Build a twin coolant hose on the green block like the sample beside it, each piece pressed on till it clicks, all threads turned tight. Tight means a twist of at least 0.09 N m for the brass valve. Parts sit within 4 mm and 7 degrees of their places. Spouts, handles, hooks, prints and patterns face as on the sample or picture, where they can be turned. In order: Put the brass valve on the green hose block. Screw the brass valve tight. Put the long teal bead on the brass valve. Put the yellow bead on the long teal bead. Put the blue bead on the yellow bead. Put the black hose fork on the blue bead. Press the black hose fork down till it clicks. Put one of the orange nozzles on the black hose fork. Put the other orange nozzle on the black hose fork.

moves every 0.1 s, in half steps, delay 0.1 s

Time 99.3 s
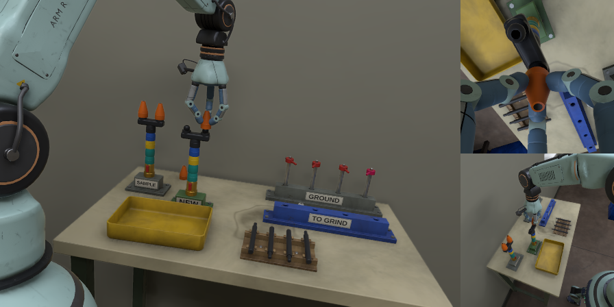C518 R489553477500600500588500547018t500483645i515509645m486508645e446462407

R500520500
R500522500500500502500
R500526500
R498528500
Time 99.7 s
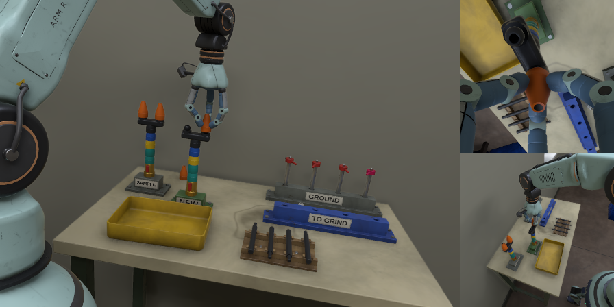C518 R489554477500600501588499547018t500483645i515509645m486509645e446462407

R498530500
R498532500
hold
R496518500
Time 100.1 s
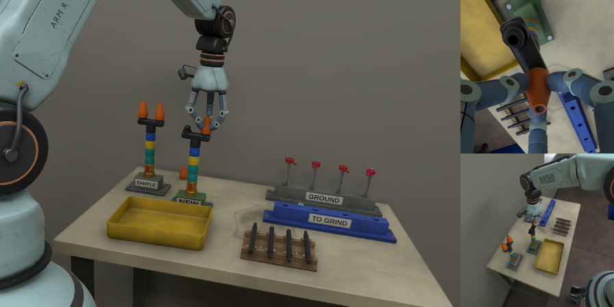C518 R489555477500600502588499547018t500484644i515510645m486509644e447462408

R496510500
R498504500
R498500500
hold
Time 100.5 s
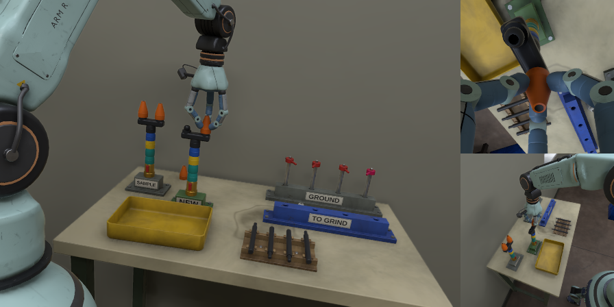C518 R489555477499600501588500547018t500483644i515509645m486509645e446462407

hold
hold
R500500500
R500498500
hold
R500498498
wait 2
R500502500t500522487i472484479m527484480
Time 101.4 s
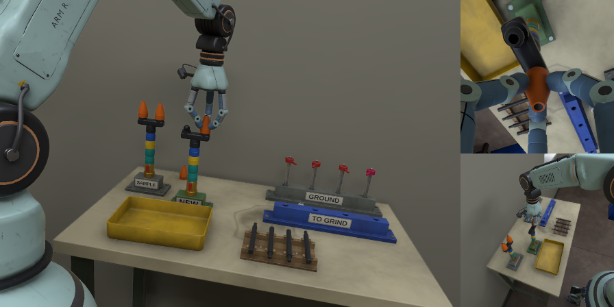C518 R489555477499600501588500547018t500483644i515509645m486508645e446462407

R500504500t500508497i489494495m510494495
R500502498t500499500i501500500m499500500
R500498500t500497500i502501500m498501500
R500488500t500495500i504502500m496502500
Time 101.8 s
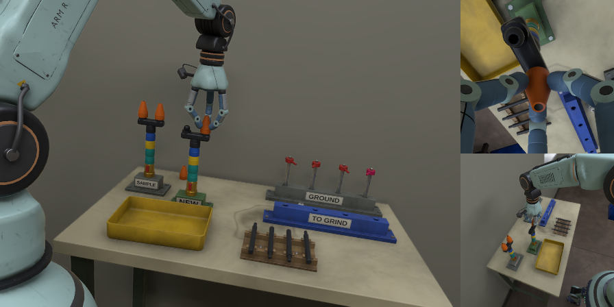C518 R489554477499600501588500547022t500481645i517510646m485509645e446462407

R500474500500498500500t500493500i506503500m493504500
R497456506500494500500t500494501m493504501
R494450519500490498500i504502501
R485468548502484498500
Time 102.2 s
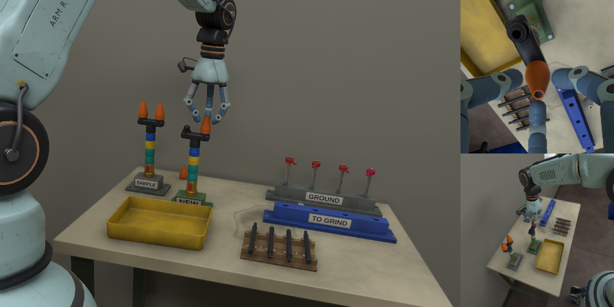C518 R488547478499600501587500549035t500474646i522513646m478513646e445461406

R476498573502478498500t500499501
R471526588502472500500
R471544590504470500500
R473554585506470497500
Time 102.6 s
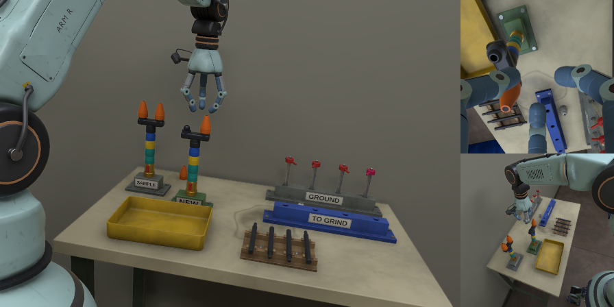C518 R483548494500600502577499564038t500473647i524514647m477514646e446469418

R473562581506470497500
R472568579504470500500
R474574577504470500500
R477580571506470499500
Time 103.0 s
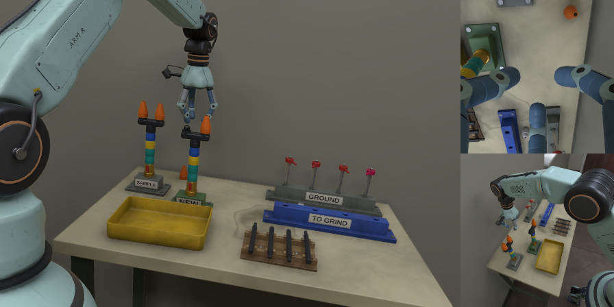C518 R477562512500600505560496580038t500473647i524514647m477514646e447482431

R481582562506470499500
R484586554506470499500
R485592550506470499500
R488592538504472500500
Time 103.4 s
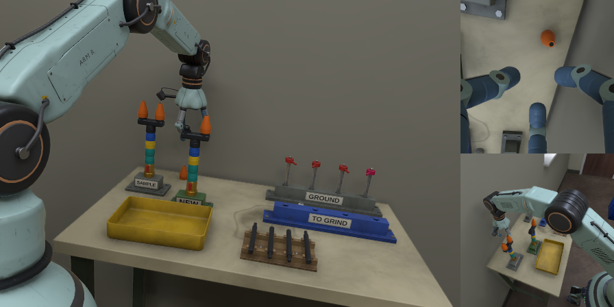C518 R473580525499600508541493591038t500473647i524514647m477514646e448496442

R493588527504474500500
R496564515504482500500
R498540504504490500500
R500518500502496500500
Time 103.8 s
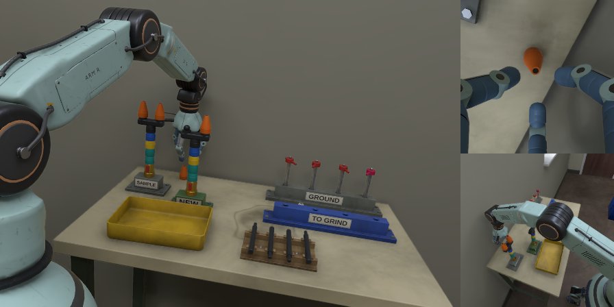C518 R471597530498600510525491596038t500473647i524514647m477514646e448505446

hold
hold
R500510500
R500522500
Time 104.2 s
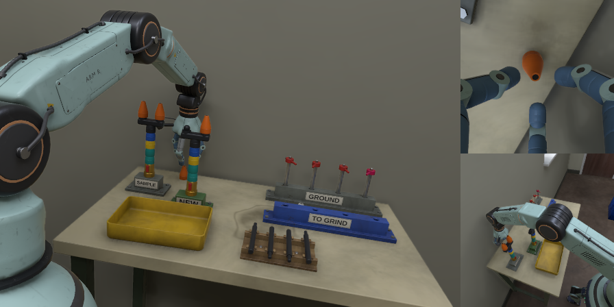C518 R471598530498599510524491597038t500473647i524514647m477514646e449506446

R500534500
R500538500
R500536500
R500530500t500506500i495497500m504497501
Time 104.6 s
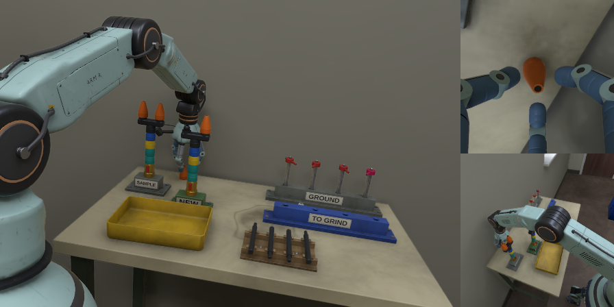C518 R471606530498599510524491597038t500473647i524514647m477514646e449510448

R500522500t500511500i490494500m509494501
R500514500t500502500i498499500m501499500
Rt500506498i492496497m508495497
Rt500502499i498499499m503498499
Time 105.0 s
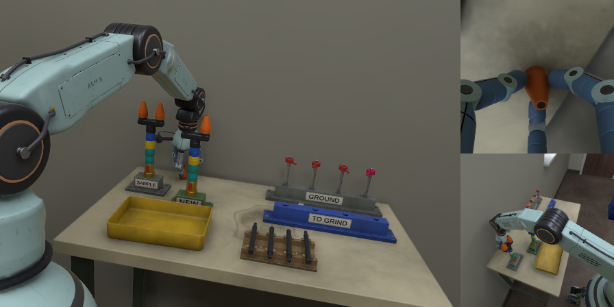C518 R471610530498599510524491597025t500480647i518510647m482511647e449512448

Rt500508498i491495497m509495497
Rt500511496i486492494m514492494
R500498500t500516492i480488488m520488488
R500486500t500523486i471483479m529483479
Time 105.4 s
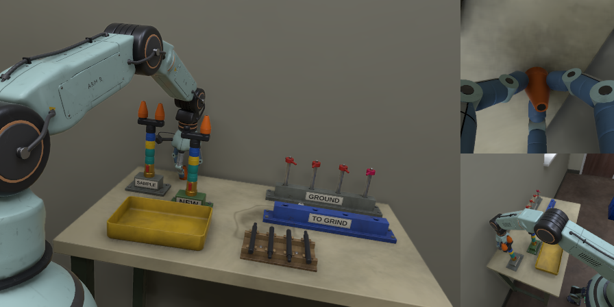C518 R471610530498599510524491597020t500482646i516509646m484509646e449512448

R500470500500498500500t500526485i469482476m531483476
R500442498500494500500m531483476
R500416498500490500500
R499402494500488500500i469482476
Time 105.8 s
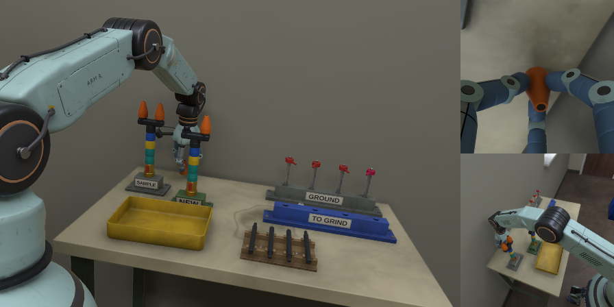C518 R471601530497599510521491597018t500484645i515509646m485508646e449505446

R501394492500486500500
R501392488498484500500
R502392484498484500500
R504396477500484500500
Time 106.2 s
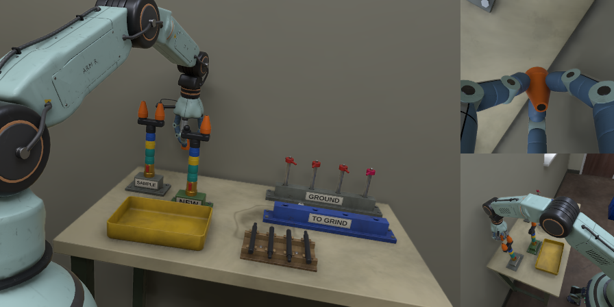C518 R471577528496599510510491599018t500484645i515509646m485508646e448494440

R503398470500484500500
R504398461498486500500
R503402455498486500500
R504408443498484500500
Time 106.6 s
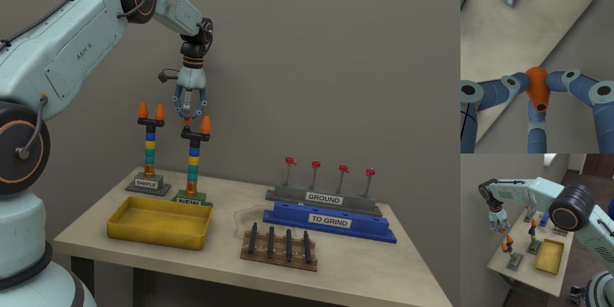C518 R472555521495599509499491600018t500484645i515509646m485508646e446482432

R507418431498484500500
R509430419500484500500
R510448408500484500500
R509472400498486500500
